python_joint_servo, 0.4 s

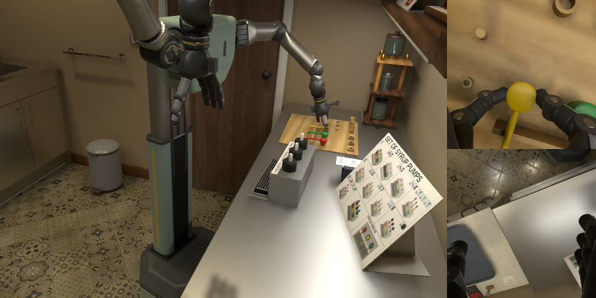R joints -10 139 6 94 -76 48 18, 449 -498 1321, 0 0 -100, 0 100 0, 126, tips 0 -75 145, 23 74 147, 0 74 147, -23 74 147. L joints 99 90 -132 98 -40 -16 -145, 422 609 905, 29 17 -94, 52 -86 0, 27, tips 0 23 144, 23 -94 136, 0 -22 146, -23 -96 135. Torso joints 859. Base. Camera 974 -1141 1626, -51 74 -44, 82 58 3
right.servo_j([-0.177, 2.434, 0.100, 1.646, -1.320, 0.830, 0.313])
right.gripper.move(0.126)
right.move_thumb(0.000, -0.075, 0.145)
right.move_index(0.023, 0.074, 0.147)
right.move_middle(0.000, 0.074, 0.147)
right.move_ring(-0.023, 0.074, 0.147)
left.servo_j([1.722, 1.571, -2.309, 1.706, -0.704, -0.277, -2.537])
left.gripper.move(0.027)
left.move_thumb(0.000, 0.023, 0.144)
left.move_index(0.023, -0.094, 0.136)
left.move_middle(0.000, -0.022, 0.146)
left.move_ring(-0.023, -0.096, 0.135)
torso.move(0.859)
base.move(0.000, 0.000, 0.000)

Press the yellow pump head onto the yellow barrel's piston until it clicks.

right.servo_j([-0.175, 2.433, 0.099, 1.646, -1.321, 0.830, 0.313])
left.servo_j([1.758, 1.615, -2.251, 1.742, -0.799, -0.290, -2.545])
left.gripper.move(0.012)
left.move_thumb(0.000, 0.003, 0.137)
left.move_index(0.023, -0.083, 0.143)
left.move_middle(0.000, 0.009, 0.132)
left.move_ring(-0.023, -0.089, 0.140)
